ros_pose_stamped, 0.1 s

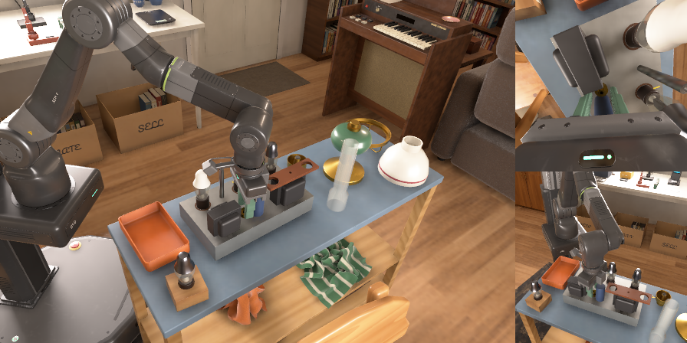R 649 -76 83, -3 5 -100, -49 87 6, 34. Camera 738 -740 747, -8 77 -64, 99 14 5
pose: {position: {x: 0.6488, y: -0.0756, z: 0.0832}, orientation: {x: 0.254, y: -0.967, z: -0.030, w: 0.008}}
gripper: {position: 0.0336}

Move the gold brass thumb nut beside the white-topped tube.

pose: {position: {x: 0.6487, y: -0.0760, z: 0.0776}, orientation: {x: 0.254, y: -0.967, z: -0.030, w: 0.008}}
